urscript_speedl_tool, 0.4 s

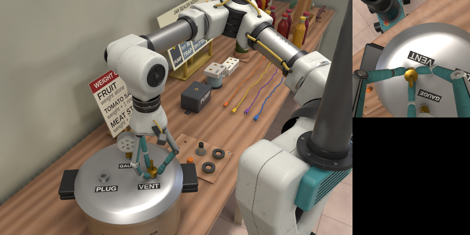R -63 596 557, 0 100 1, -100 0 9, 21, tips 0 -17 198, 15 8 199, -14 9 198. Camera 822, 0 61 79, 100 0 0

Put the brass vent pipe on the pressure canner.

speedl(in_tool([0.000, 0.001, 0.014, 0.01, 0.01, 1.06]), a=5)
rq_move(246)
set_thumb([0.000, 0.000, 0.000])
set_index([-0.003, -0.001, -0.003])
set_middle([-0.003, -0.003, 0.001])
